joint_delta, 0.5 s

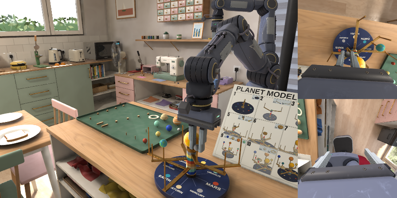R joints -19 6 15 91 -18 94 34, 354 -131 1247, 0 0 -100, 0 -100 0, 110. L joints 60 39 -33 53 18 73 -8, 196 762 997, 0 0 -100, 97 -23 0, 18. Torso joints 577. Base. Camera 37 1325 1317, 47 -84 -29, -88 -48 -3

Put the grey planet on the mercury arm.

R500501500499500500501500 L502510503505503486499494 B500500500
